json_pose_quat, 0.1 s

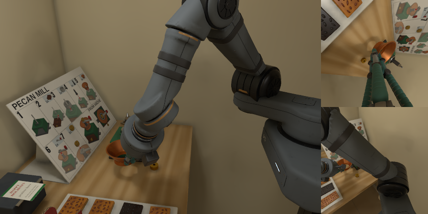R 546 20 93, 36 -45 -81, 93 21 30, 7. Camera 361 590 544, 14 -90 -42, -99 -16 0
{"arm": {"position": [0.546, 0.020, 0.093], "rotation": [0.299, 0.627, 0.718, -0.054], "gripper": 0.007}}

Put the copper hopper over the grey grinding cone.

{"arm": {"position": [0.551, -0.001, 0.142], "rotation": [0.301, 0.647, 0.698, -0.065], "gripper": 0.000}}
